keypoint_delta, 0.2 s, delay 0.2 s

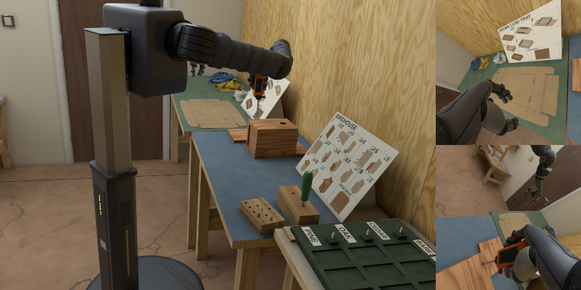R 205 418 1689, 7 99 9, -75 -1 66, 34, tips 0 18 122, 22 64 123, 5 71 124, -12 76 122, -28 68 109. L -87 434 1985, -4 100 -4, -54 -6 -84, 40, tips 15 -19 124, 24 -74 125, 7 -75 126, -10 -40 66, -22 -39 59. Base. Camera 723, 2 39 92, 100 -6 0

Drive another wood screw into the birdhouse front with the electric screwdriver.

R504518502484501504507501484t517540488i499488496m500491498r501496499l500500500 L503502503497500495501501503t500500500i500500500m500500500r500500500l500500500 B500500500
